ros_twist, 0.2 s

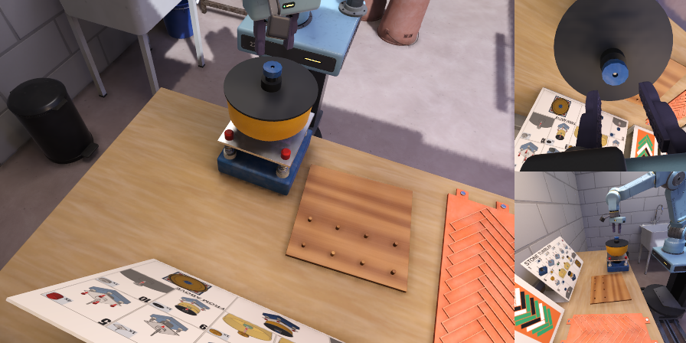R 582 121 292, 0 0 -100, -68 74 0, 37. Base. Camera 1016 275 605, -55 -19 -82, -37 93 3

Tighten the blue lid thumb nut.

twist: {linear: {x: 0.000, y: 0.000, z: 0.126}, angular: {x: 0.00, y: 0.00, z: 0.00}}
gripper: {position: 0.037}
cmd_vel: {linear: {x: 0.000, y: 0.000}, angular: {z: 0.00}}
